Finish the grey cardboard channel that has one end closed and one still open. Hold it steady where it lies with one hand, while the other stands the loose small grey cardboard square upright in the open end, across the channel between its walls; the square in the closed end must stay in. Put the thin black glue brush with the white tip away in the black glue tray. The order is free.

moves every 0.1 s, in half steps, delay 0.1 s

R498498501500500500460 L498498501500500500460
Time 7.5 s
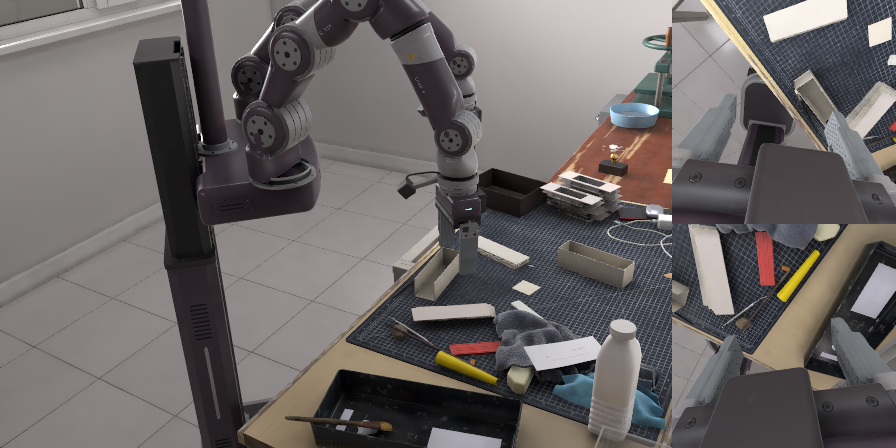C527 R542655517501600500520500402094e506540537 L558652624499600501520501402094e505552637

R507504515499506498500 L497500500496500498460
R520512535499514498500 L495504497491500495460
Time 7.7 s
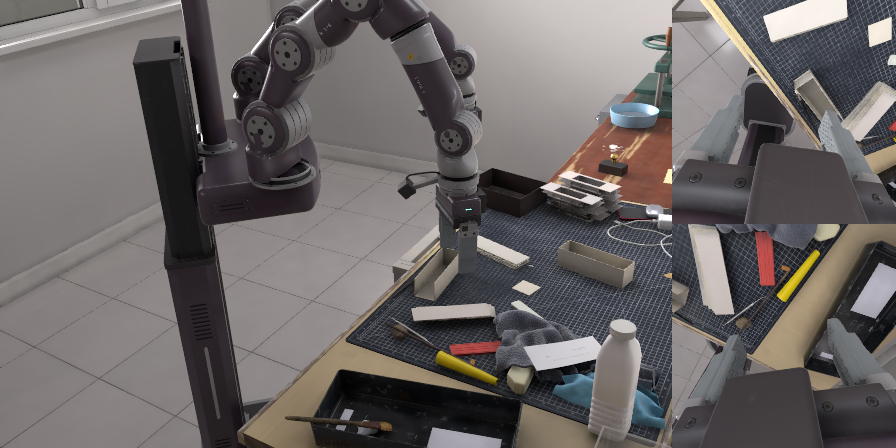C527 R542655517501600500519499402071e506540536 L558652624499600500519501402065e505553637

R534520555500522497500 L494506492482500491471
R547526570499530496500 L494508489477500488500
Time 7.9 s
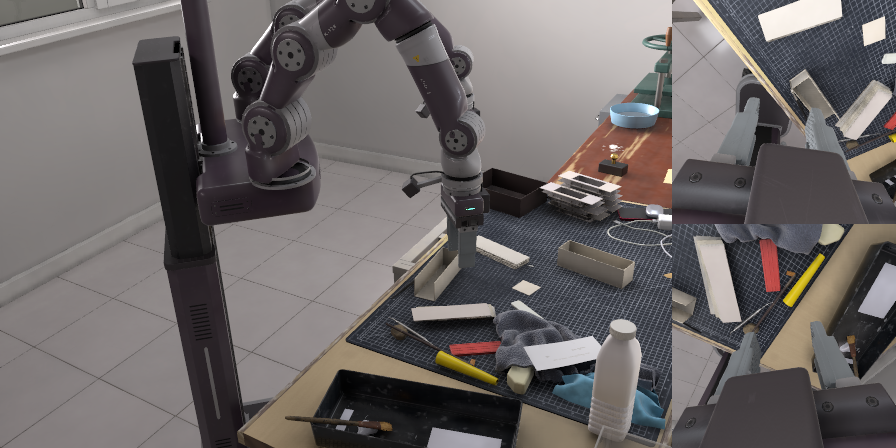C527 R545657522501600499513499401054e509541538 L557653623502600496519495402034e505552638

R551530579498534494500 L493510488473500486500
R553532581498534494500 L491510486470500485500
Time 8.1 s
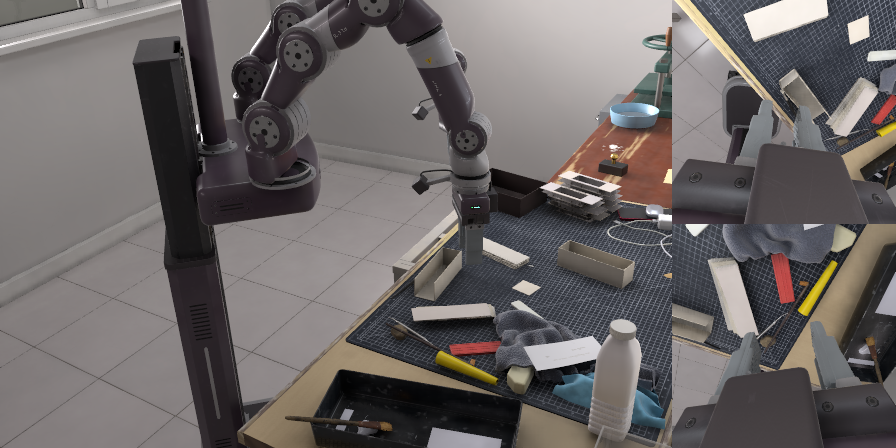C527 R551661530503600498500498400054e513544542 L557654621506599486519485403025e504551640

R553532581499534493500 L491510486469500484500
R553532581501534494500 L491510486469500484500
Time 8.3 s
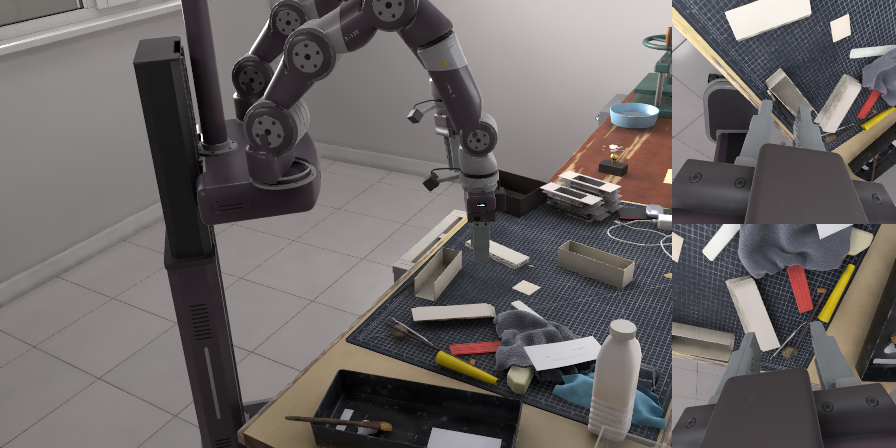C527 R557664539504600497487497401054e518547547 L556656619512596475518473405025e503550642

R553532581501534494500 L491510486472500484500
R554532580499534493500 L490510488472502484500
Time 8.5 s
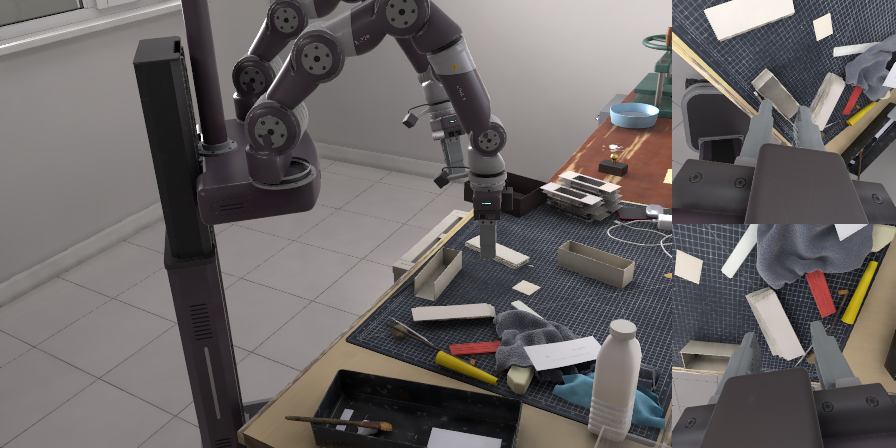C527 R563668547505600496474498403054e522551553 L555657617517592464516461409025e503550644

R553536578499536493500 L490508488470502485500
R550540578498534494500 L491508486469500484500
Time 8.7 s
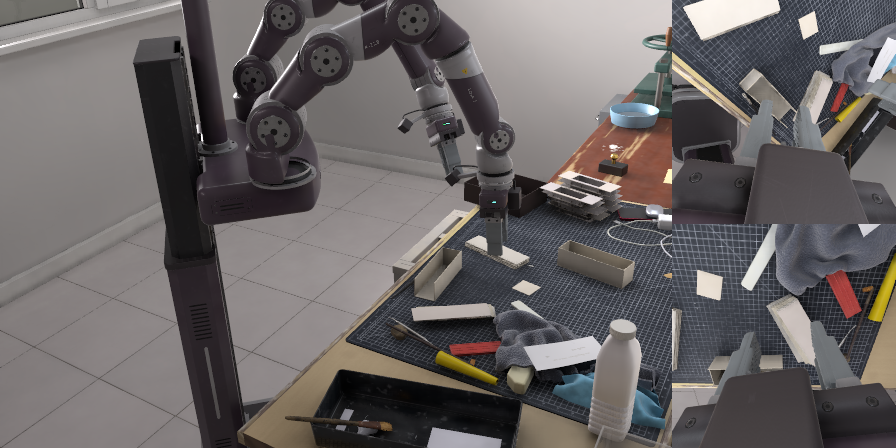C527 R570672556507600495462498408054e526555558 L555658616522586454513451414025e502552646

R548548575498532494500 L493508485469500484500
R547556570501532494500 L492506483469502484500
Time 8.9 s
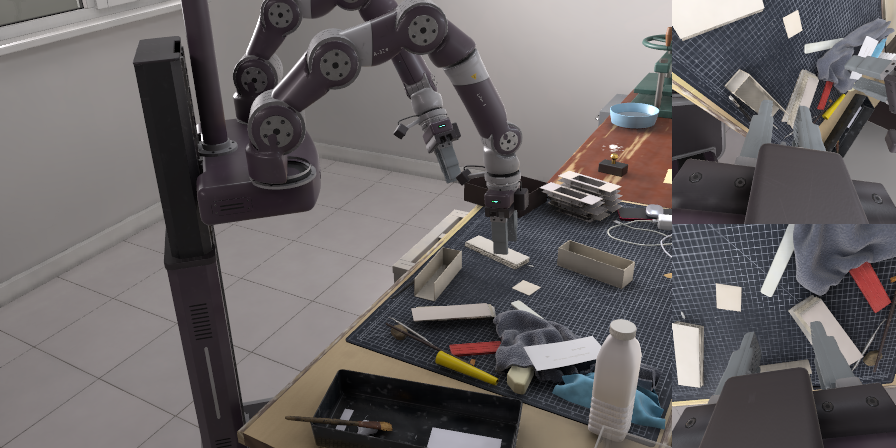C527 R575677564507599493450497413054e530561564 L554660614527579444510440420025e502555649

R546562566501532494500 L491506486470500485500
R542566561499530493500 L493506488473500486500
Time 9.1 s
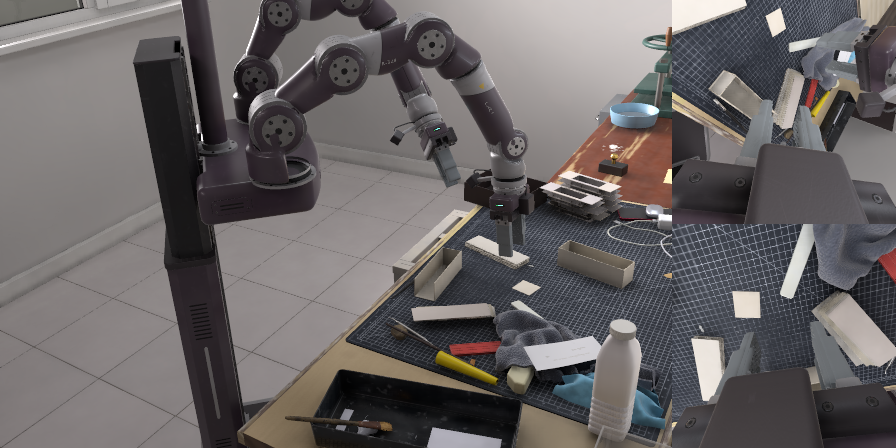C527 R581684572507599492440498420054e533569570 L553660612531570436506431428025e502559651

R533560550499526493500 L492504491480500488500
R525544537501520494500 L493502495485500491500
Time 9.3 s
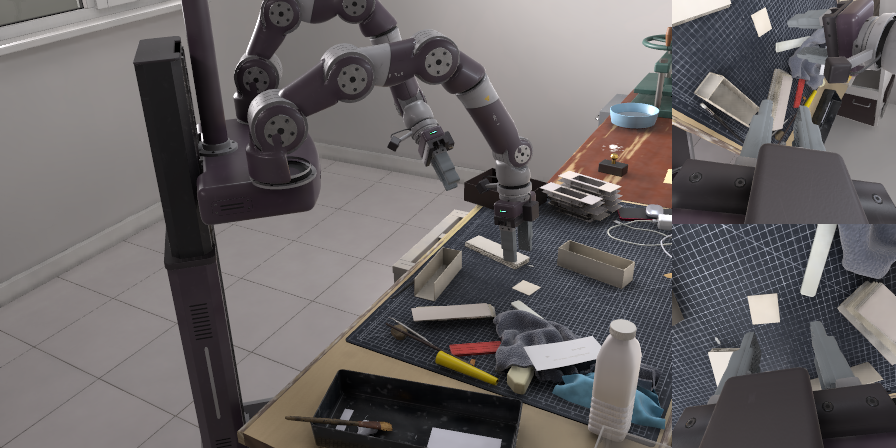C527 R585691578508599490431498427054e536578575 L553661611534562429502424435025e503562652

R515524521500512497500 L495500497491500495500
R505510509
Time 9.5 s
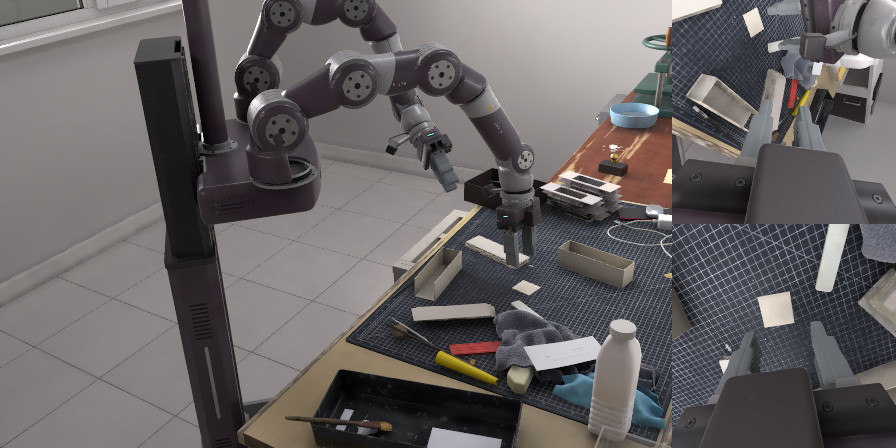C527 R588695582509599490427499432054e538585577 L552661611536558427500421438025e503565653

hold
hold
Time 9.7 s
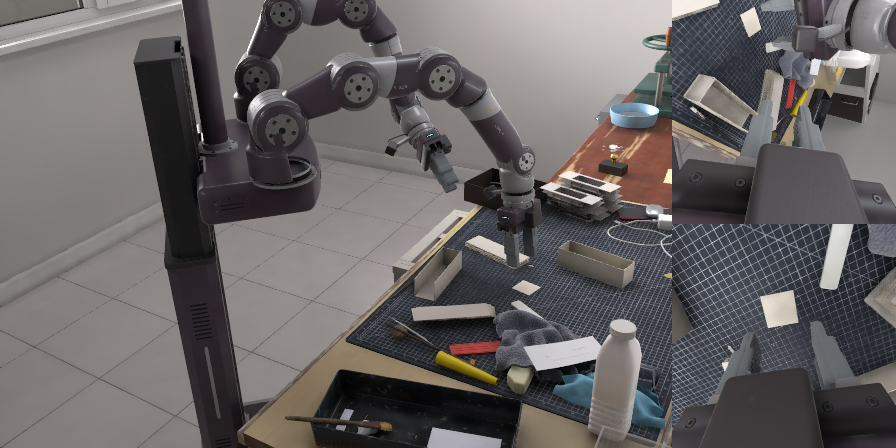C527 R588696582509599489426499433054e538587578 L552661611536557426500421439025e503566654

hold
hold
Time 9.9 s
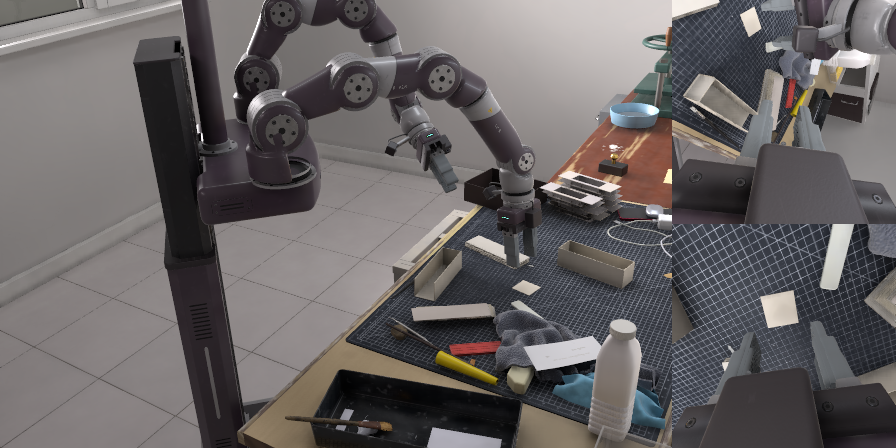C527 R588696582509599490426500433054e538587578 L552661611536557426500421439025e503566654

hold
R497496500 L496498498
hold
R497496500
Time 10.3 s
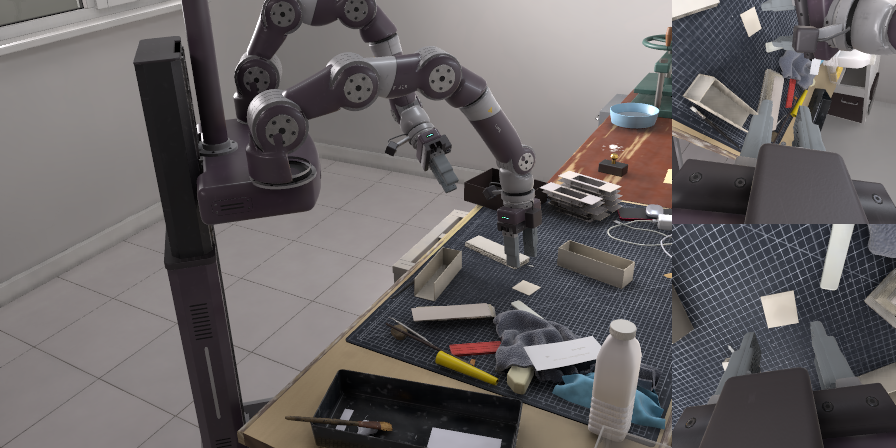C527 R588696582509599490426500433054e538587578 L552661610536557426500421439025e503566653

hold
hold
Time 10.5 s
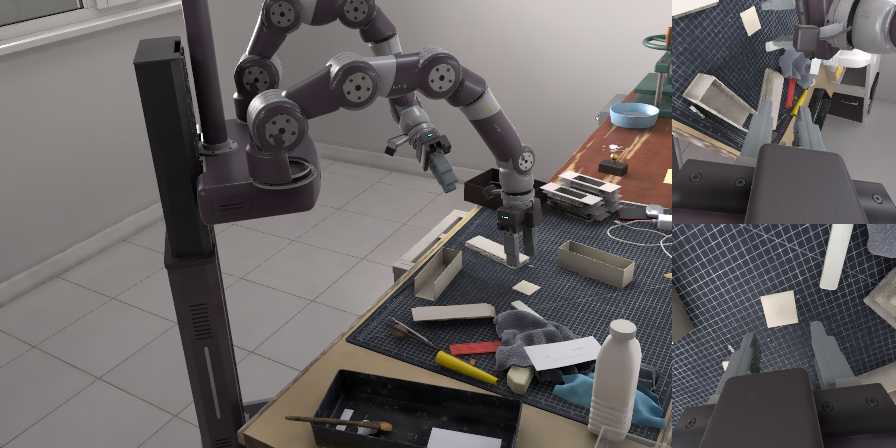C527 R588696582509599490426500433054e538586578 L552661610536557426500421439025e503566653

R507514492
R516532485
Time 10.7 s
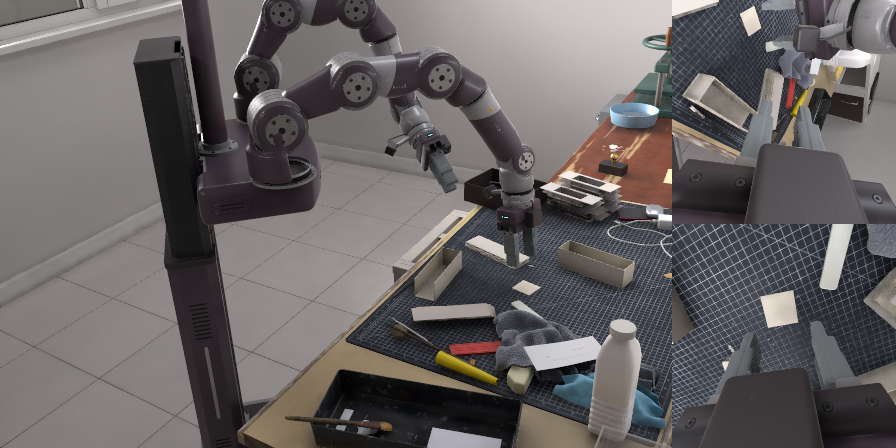C527 R588696582509599490426500433054e538586578 L552661610536557426500421439025e503566653

R523544481500500497500
R526552479
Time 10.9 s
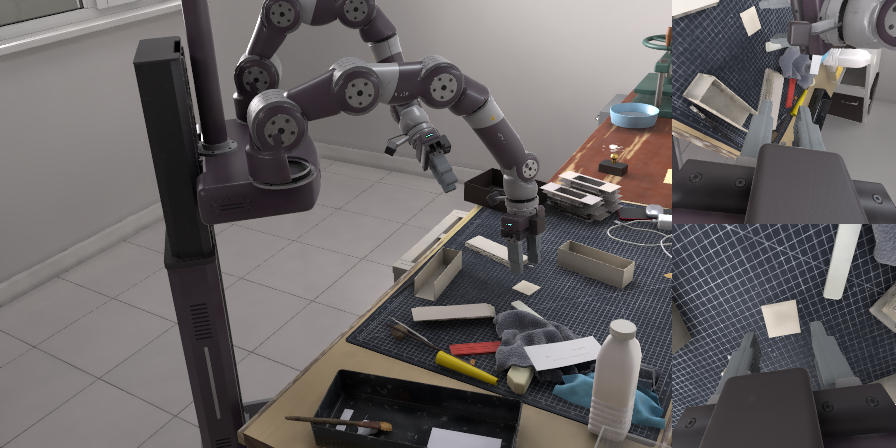C527 R590701580509599490426500433054e539591577 L552661610536557426500421439025e503566653

R524550478
R517542483
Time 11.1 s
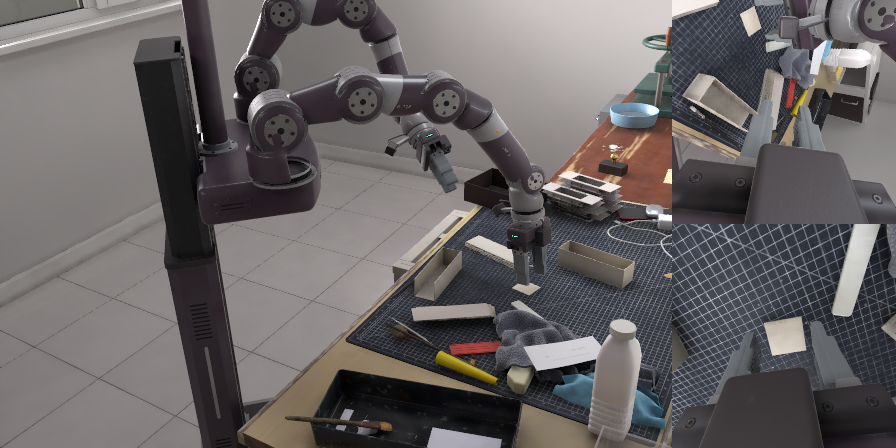C527 R594707577509599490426500433054e540598575 L552661610536557426500421439025e503566653

R508530491
R500518497
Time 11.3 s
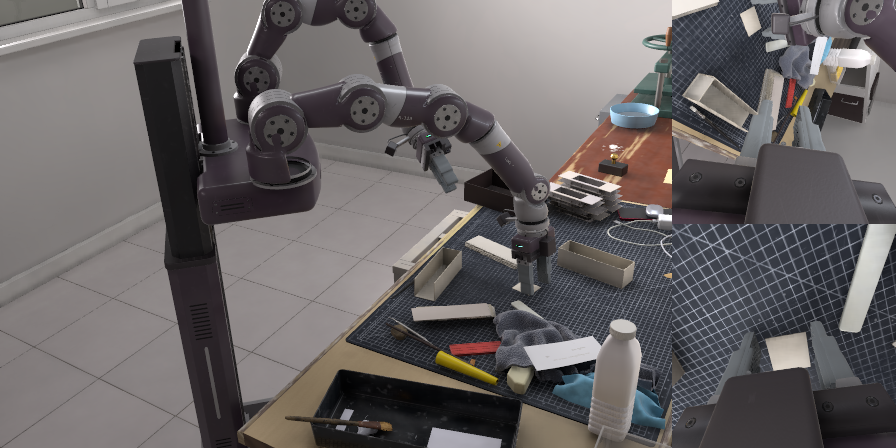C527 R595711576509599490426500433054e540604574 L552661610536557426500421439025e503566653

R497508500
hold
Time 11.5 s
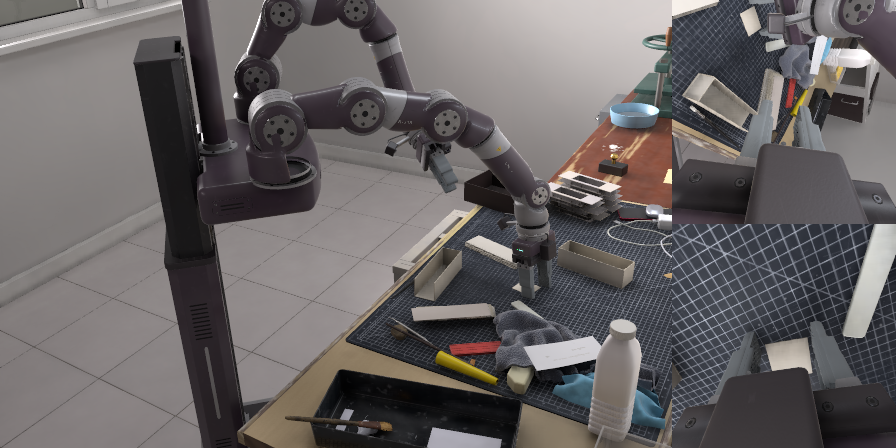C527 R595713576510599490426500433054e540607574 L552661610536557426500421439025e503566653

L498498501
R498502501500500500496
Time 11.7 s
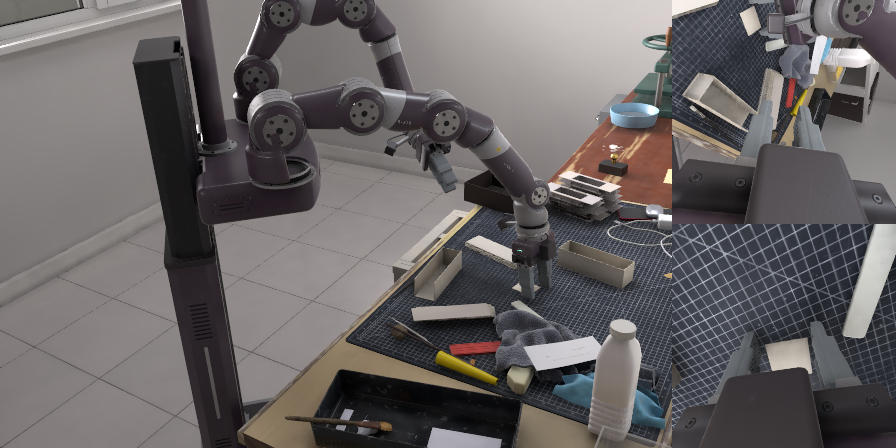C527 R595713576510599490426501433054e540607574 L552661610536557426500421439025e503566653

hold
R497502500500500500496
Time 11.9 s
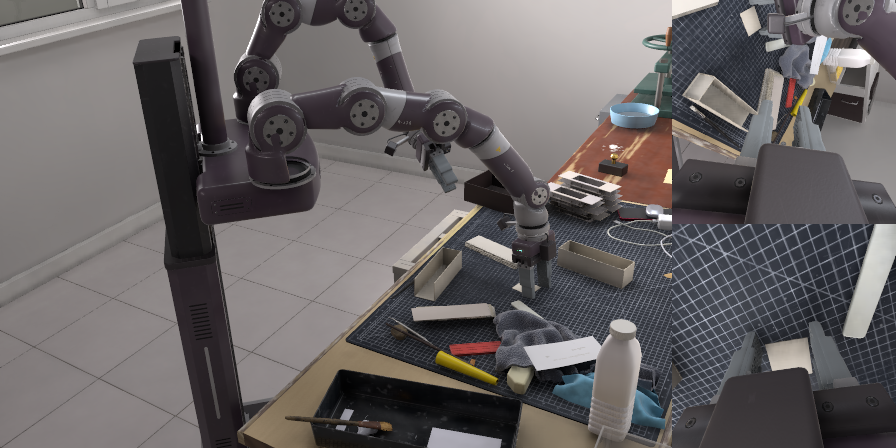C527 R596713576510599490426501433051e540607574 L552661610536557426500421439025e503566654

hold
R497502500500500500496
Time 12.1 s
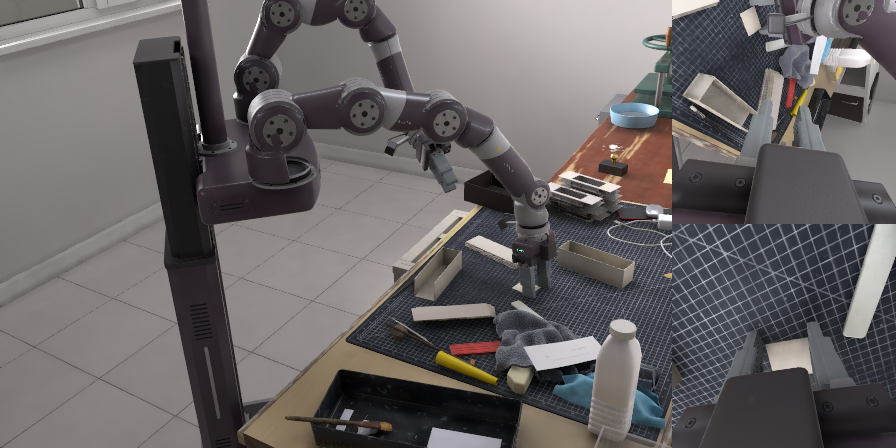C527 R595713576510599490426501433048e540607574 L552661611536557426500421439025e503566654

hold
R497502500500500500496
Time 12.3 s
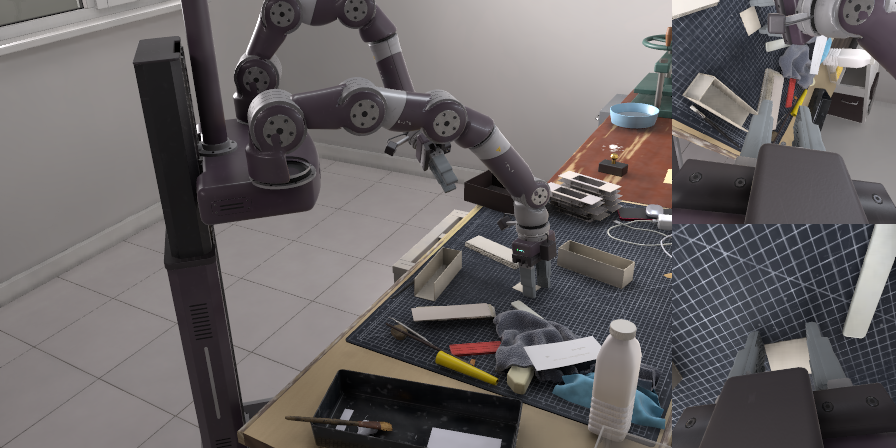C527 R596713576510599490426501433045e540607574 L552661611536557426500421439025e503566654

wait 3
R496478501502494499500 L501502494
R493452503505488496500 L502506490
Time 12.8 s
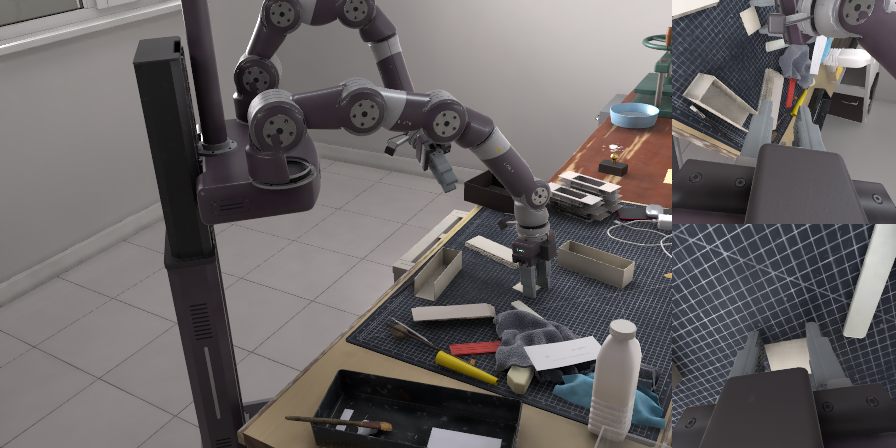C527 R596713576510599490426501433045e540607574 L552661611536557426500421439025e503566654

R486426509511480494500 L504508486
R477418513517468492500 L505510483
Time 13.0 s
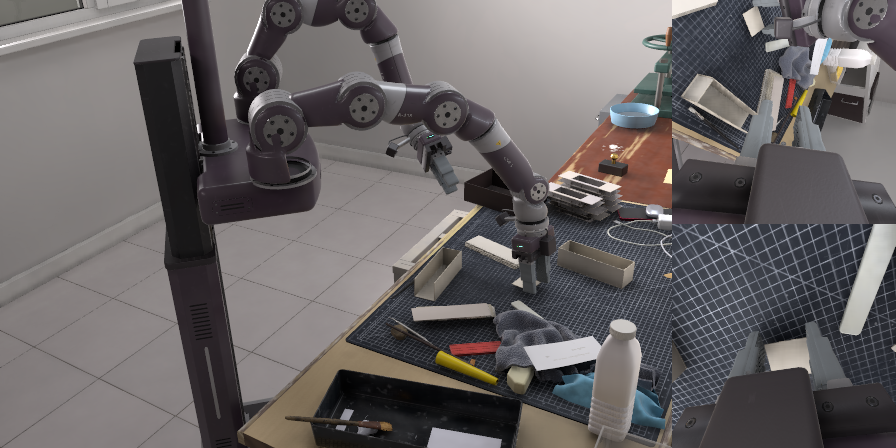C527 R595708576512599492429503429045e541600573 L553662609536557426500421439025e503566653

R471432518521460488500 L506512479
R468454518524456486500 L508516478
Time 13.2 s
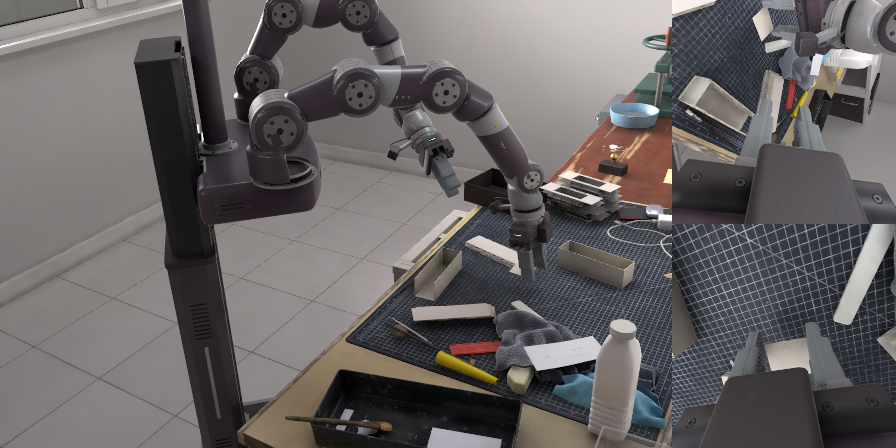C527 R593699578516599500438510422045e539589572 L554663607536557426500421439025e504568651

R471466515524454486500 L511518476
R474468516523454487500 L511520473
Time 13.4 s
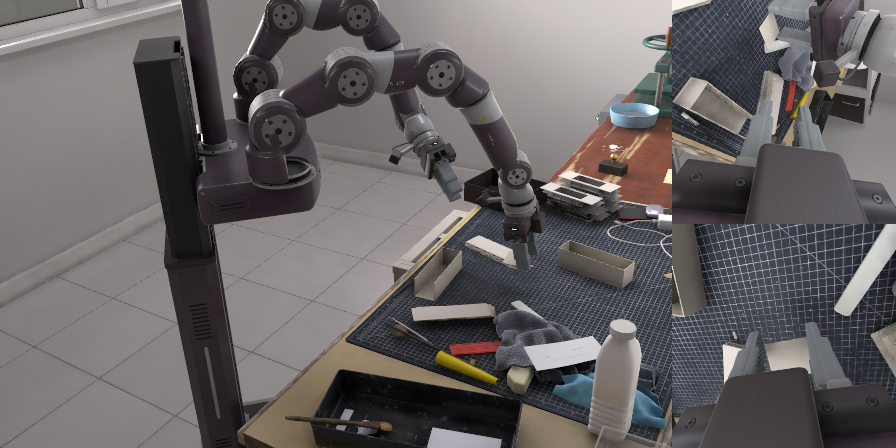C527 R590694580521597511453520414045e537581569 L555665605536557426500421439025e505570650

R471466518524454486500 L513518474
R468464518526454484500 L511518476
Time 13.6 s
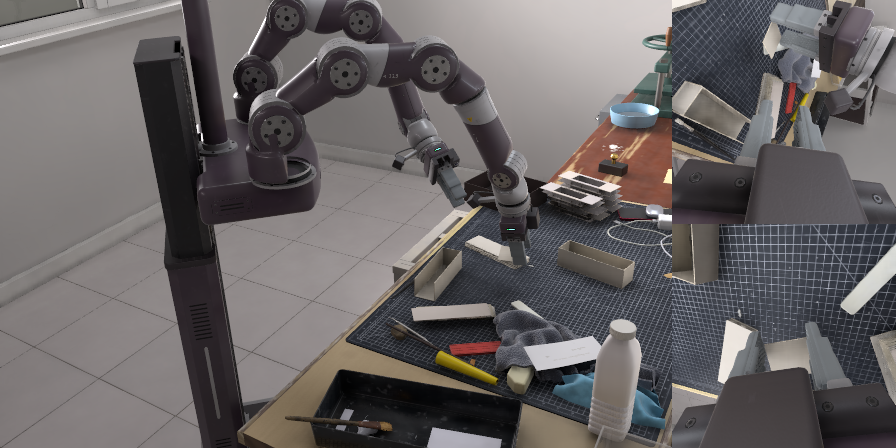C527 R587691581523595522469529409045e534579566 L556668602536557426500421439025e507572648

R467464519526452484500 L508516478
R467464519526452484500 L506514479
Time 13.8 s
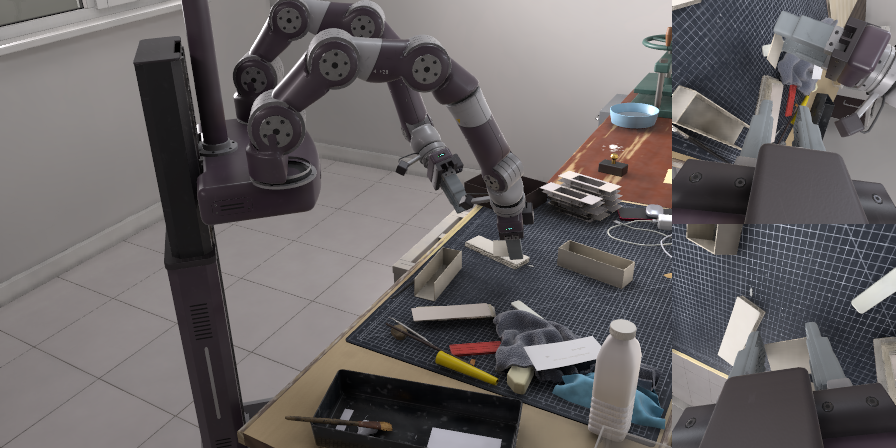C527 R584688583524591534487538408045e530578562 L558670599536557426500421439025e508575646

R467464519526454484500 L507512484
R467464519524456486500 L504510486
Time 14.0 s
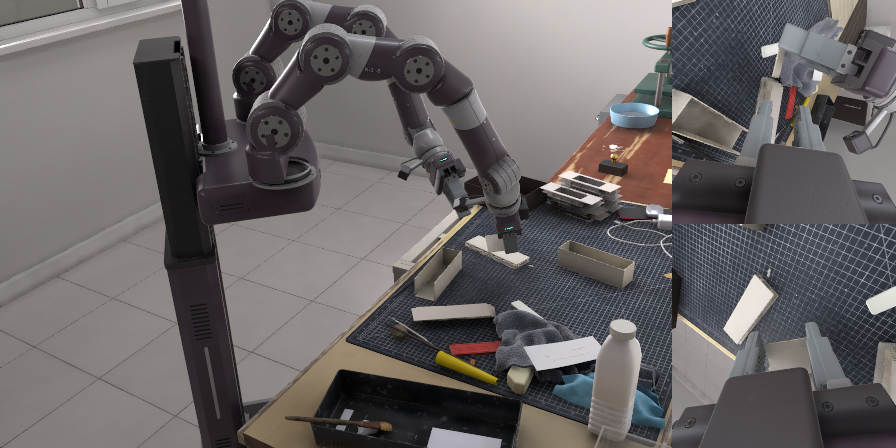C527 R580684585522586546506546412045e528577559 L559672596536557426500421439025e508577644

R471470515518462488500 L504506489
R478478510515472490500 L502504493
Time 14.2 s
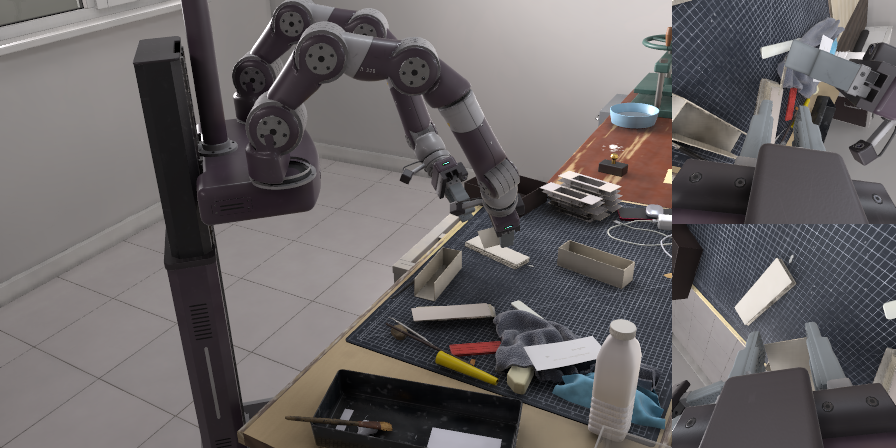C527 R577680586518580557523553418045e526577556 L560673595536557426500421439025e509578643

R487488506509484495500
hold
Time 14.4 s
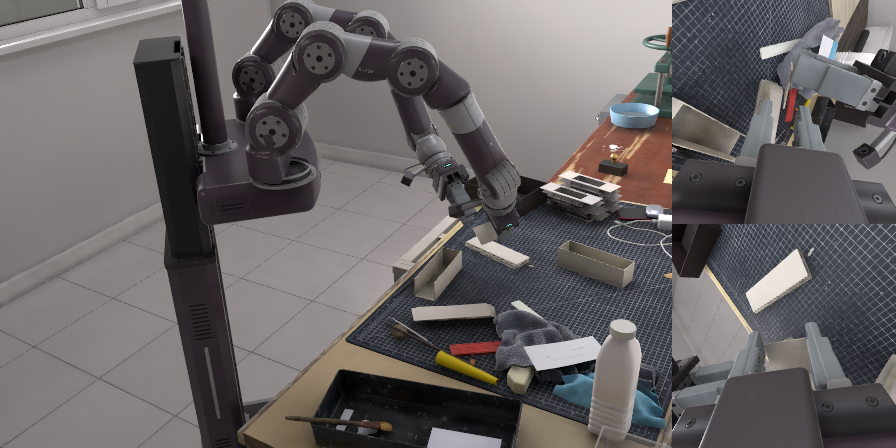C527 R574678587514577563534556424045e526577555 L560674594536557426500421439025e509579642

L498498501
hold
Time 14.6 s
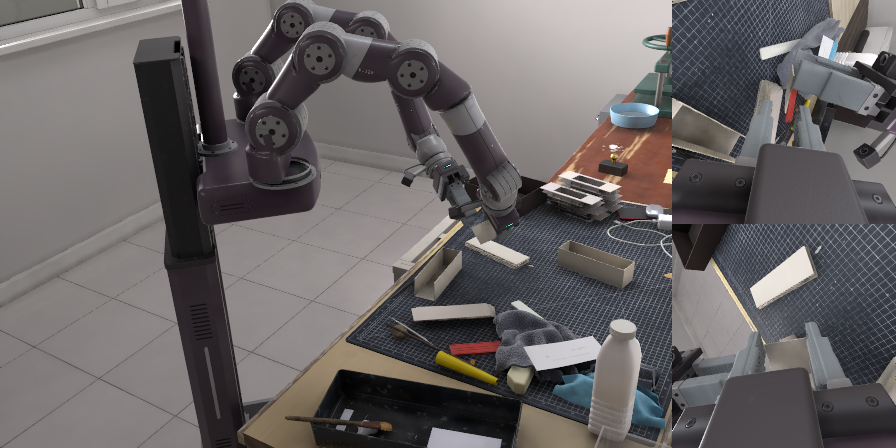C527 R574678588513576564536557426045e526578554 L560674594536557426500421439025e509579642

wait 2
R497498503 L497498503
hold
R497498503
hold
